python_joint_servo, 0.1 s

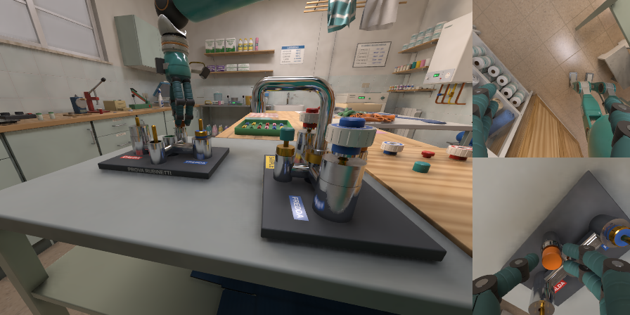R joints 117 55 -96 66 -67 82 37, 613 -214 957, -2 6 -100, -100 8 2, 28, tips 0 -24 145, 12 22 147, -12 22 147. L joints 99 118 -49 124 -56 106 -51, 301 380 1116, 0 0 -100, 0 -100 0, 126, tips 0 75 145, 12 -74 147, -12 -74 147. Torso joints 433. Base. Head -38 20. Camera 176 -57 1010, 74 -58 -34, -62 -79 0
right.servo_j([2.037, 0.958, -1.680, 1.150, -1.165, 1.425, 0.642])
right.gripper.move(0.028)
right.move_thumb(0.000, -0.024, 0.145)
right.move_index(0.012, 0.022, 0.147)
right.move_middle(-0.012, 0.022, 0.147)
left.servo_j([1.736, 2.053, -0.847, 2.158, -0.970, 1.842, -0.890])
left.gripper.move(0.126)
left.move_thumb(0.000, 0.075, 0.145)
left.move_index(0.012, -0.074, 0.147)
left.move_middle(-0.012, -0.074, 0.147)
torso.move(0.433)
base.move(0.000, 0.000, 0.000)
head.move(-0.665, 0.349)

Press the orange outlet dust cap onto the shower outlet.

right.servo_j([2.059, 0.957, -1.680, 1.149, -1.167, 1.449, 0.649])
right.gripper.move(0.029)
right.move_thumb(0.000, -0.024, 0.146)
right.move_middle(-0.012, 0.023, 0.147)
head.move(-0.662, 0.348)
